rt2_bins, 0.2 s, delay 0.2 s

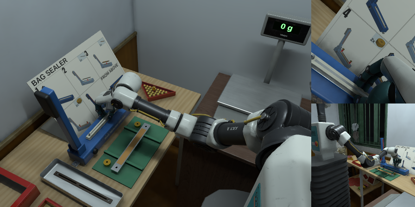R 562 -461 930, 4 -1 -100, 98 -19 4, 11, tips 15 33 125, 24 59 125, 6 58 125, -10 43 56, -22 42 51. Base. Camera 182 221 1722, 18 -70 -69, -97 -25 0

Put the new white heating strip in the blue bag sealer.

0 128 128 128 128 128 128 200 128 125 127 128 132 128 128 132 128 128 128 128 128 128 128 128 128 128
